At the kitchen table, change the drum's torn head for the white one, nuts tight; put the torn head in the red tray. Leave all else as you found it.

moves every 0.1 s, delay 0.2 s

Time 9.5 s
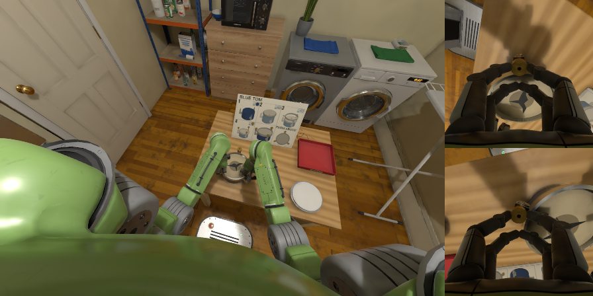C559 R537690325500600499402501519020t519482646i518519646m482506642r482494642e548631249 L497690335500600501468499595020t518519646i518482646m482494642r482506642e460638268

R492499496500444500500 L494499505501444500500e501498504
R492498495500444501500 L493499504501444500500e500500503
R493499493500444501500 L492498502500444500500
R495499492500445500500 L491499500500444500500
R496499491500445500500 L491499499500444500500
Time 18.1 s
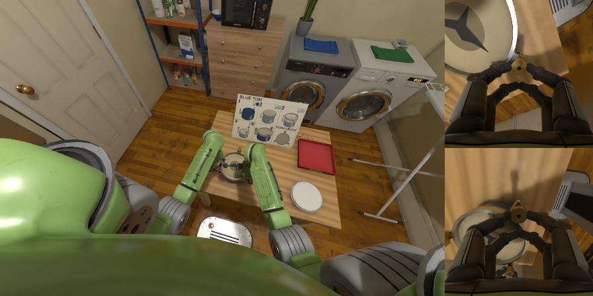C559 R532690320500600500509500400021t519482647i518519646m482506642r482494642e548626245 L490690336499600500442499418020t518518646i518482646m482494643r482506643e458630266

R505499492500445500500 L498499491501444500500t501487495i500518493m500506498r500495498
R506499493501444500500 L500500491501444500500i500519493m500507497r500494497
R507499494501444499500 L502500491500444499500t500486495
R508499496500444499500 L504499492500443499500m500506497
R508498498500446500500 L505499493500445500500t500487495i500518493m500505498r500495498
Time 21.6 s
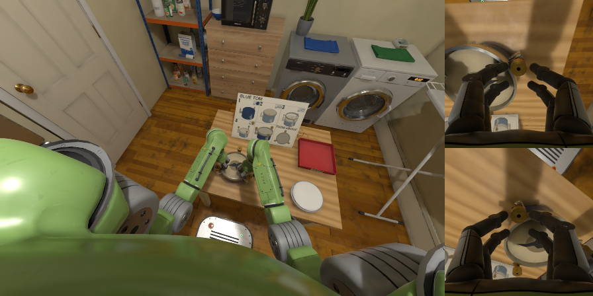C559 R536688325500600500400500494034t519475647i518525647m482525647r482475647e548629249 L495688337500600500414500551034t518525646i518475647m482475647r482525647e460632269

R508499495500559500500 L504499492500558500500
R507499494500559499500 L503499491500558500500
R506500493500559499500e501502494 L501500491500557500500
R504500491500559500500 L499500490500557500500
R502500490500558500500 L498500491500557500500
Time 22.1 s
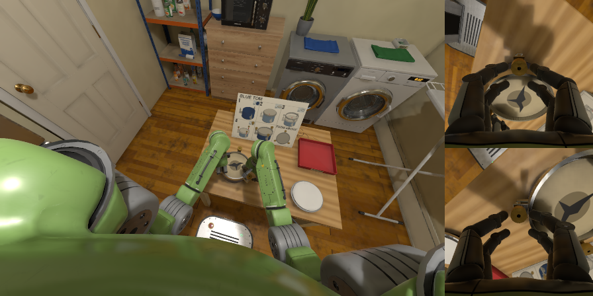C559 R540688323501600500448500586034t519475647i518525647m482525647r482475647e549632247 L497688333500600500503500600034t518525646i518475647m482475647r482525647e459634267

R501499491500557500500 L496500491501556501500
R499499492500549500500 L496499493501548500500
R498500493500537500500 L496499495500537500500
R499500496500521500500 L497500498500521500500
hold
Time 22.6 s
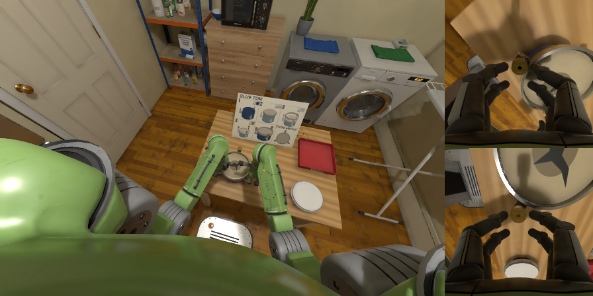C559 R540688319500600500537500593034t519475647i518525647m482525647r482475647e550635243 L496688330501600500581499559034t518525646i518475647m482475647r482525647e458637264

hold
hold
R500500499t500503500i500497500m500497500r500503500 L500499499t500498500i500503500m500503500r500497500
R499500499500499500500t500505500i500494500m500495500r500505500 L500498499500499500500t500496500i500505500m500505500r500495500
R499500499t500505500m500495500r500505500 Lt500496500i500505500r500495500
R500500499500498500500t500505500i500494500m500495500r500505500 L500499499500499500500t500496500i500505500m500505500r500495500
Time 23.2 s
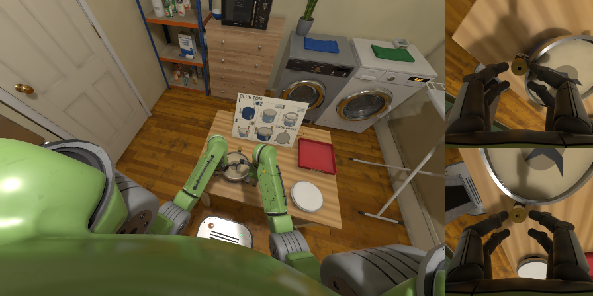C559 R540688319500600500543500590029t519478647i518523647m482523647r482477647e549635243 L495688330500600500584499554030t518523646i518477647m482477647r482522647e457637263

Rt500502500i500498500m500498500r500502500 L500500499500498500500t500496500i500505500m500505500r500495500
R500500499500497500500t500505498i500491497m500493498r500507498 L501500499500496500500t500498500
R501500501500486500500t500510496i500484494m500486495r500514495 L502500500500486500500t500496499i500507498m500506498r500494498
R501500503500472500500t500514494i500479491m500482492r500518492 L503500502500472500500t500491496i500515494m500512495r500488495
R500499505501458500500m500487494r500513494 L504500504500458500500t500486494i500520491m500517492r500483492
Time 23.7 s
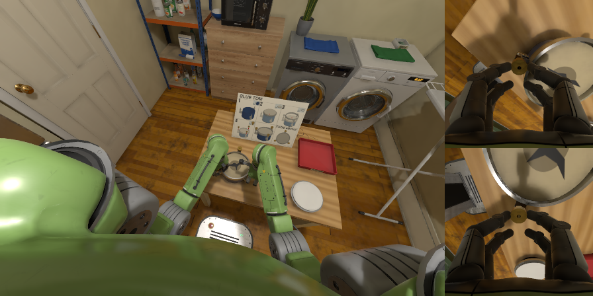C559 R540688319500600500534500594021t519481646i518519647m482514645r482486645e550635243 L496688330500600500578499562023t518520647i518481647m482484646r482515646e458637264

R500499507501449500500t500514495i500478491m500492497r500508497 L504499506500449500500t500487495m500513494r500487494
R498499507500445500500 L503499507500445500500t500486495i500520492m500508496r500491496
R496499507500444500500 L501499508500444500500m500507497r500492497
R495499506500444500500e499490507 L499499508500444500500e503500507
R493499505500444500500 L497499507501444500500e503502506
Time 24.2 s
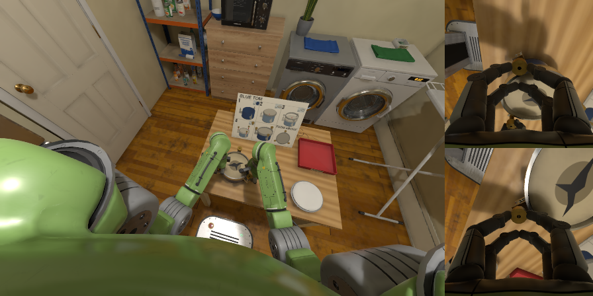C559 R540688323500600500447500585020t519482646i518518646m482506642r482494642e549633246 L498688334500600500499500600021t518519646i518482646m482494642r482505642e459634267

R492499503501445500500 L496499506501444500500
R492499502501445500500 L495499506500444500500
R491499500500444500500 L493499504500445500500
R491499498500444500500 L492499503500445500500
R492499496500444500500 L491499501500444500500
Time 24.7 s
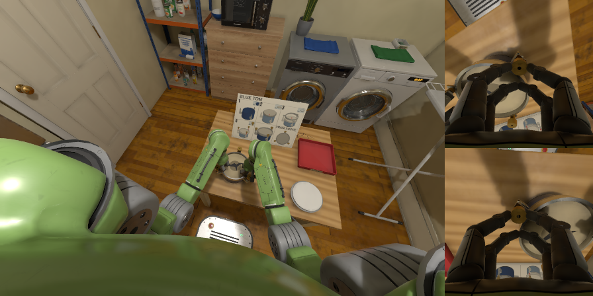C559 R536689325500600500400500499020t519482646i518518646m482506642r482494642e548629249 L495689337500600500414500551021t518519646i518482646m482493642r482505642e460633269

R492499495500444500500 L491499499500443500500
R493499493500444500500 L491499498500444501500
R495499492500444501500 L492499496500444501500
R496499491500444501500 L493499494500444500500
R497499491500445500500 L493499493501444500500e496498493
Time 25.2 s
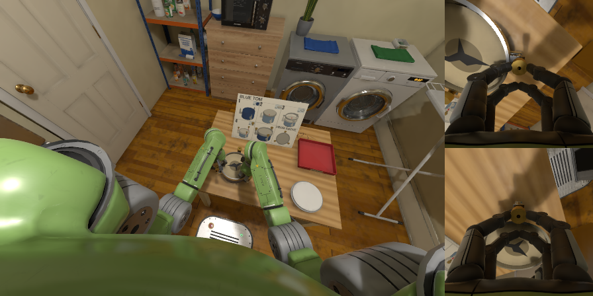C559 R532689323500600500450500414020t519482646i518518646m482506642r482494642e548627247 L491689337499600499412499452021t518519646i518482646m482493642r482505642e459630268

R499499490501445500500 L495499492501445500500
R501499490501444500500 L496499491500444500500
R503499491500444500500i501480492 L498499490500444500500
R504499492500444500500 L500499490500444500500
R506499493500444500500 L502499490500444500500
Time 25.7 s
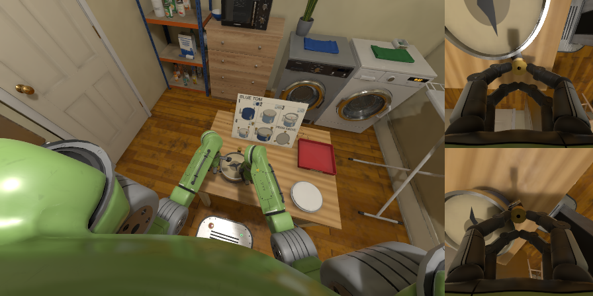C559 R532689318500600500547500412020t519482646i518518646m482506642r482494642e549624243 L489689334500600500495500400021t518518646i518482646m482493642r482505642e457627264

R507499494500444500500 L503499491500444500500
R508499496500444500500 L505500492500444500500
R508499497500445500500 L506499493500446500500
R507499499501453500500i501480493m500495498r500505498e501491499 L506499495500453500500e499498498
R505499500501464500500e500495499 L505500496500463500500e500499499
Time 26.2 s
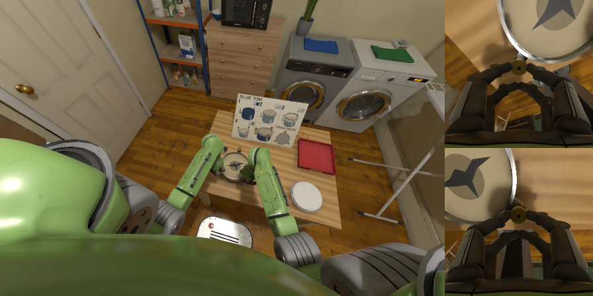C559 R536689316500600499600500495020t519482646i518518647m482506642r482494642e549621241 L491689330500600499583500444021t518518646i518482646m482493642r482505642e456623262

R503499499500479499500t499513495i501481493 L503499498501479500500
R501499499500492499500i501481493
Rt499512496i501482493m500496498r500504498 L500499499500499499500
Ri501482493
Ri501483494m500497499r500503499 L500499499500500500500
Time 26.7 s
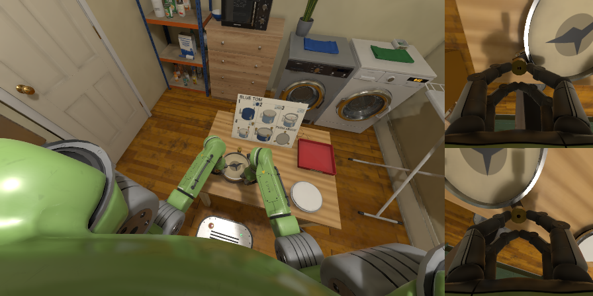C559 R537689316500600500596500529020t519482646i518518647m482506642r482494642e550620240 L492689329500600500597500475021t518518646i518482646m482493642r482505642e456623261

Rt500511496i501483494
Rt500508497i501488495m500498499r500502499 Lt500490497i499516494m500506498r500494498
R500499499500501500500t500503499i500496499m500499500r500501500 L500499499500501500500t500497499i500506498m500502499r500498499
R499499499500503500500t500499500i500501500m500501500r500499500e500497500 L500500499500503500500t500501500i500499500m500499500r500501500e500501501
R499500499500507500500t500499500i500501500m500501500r500499500e500498500 L499500499500507500500t500501500i500499500m500499500r500501500
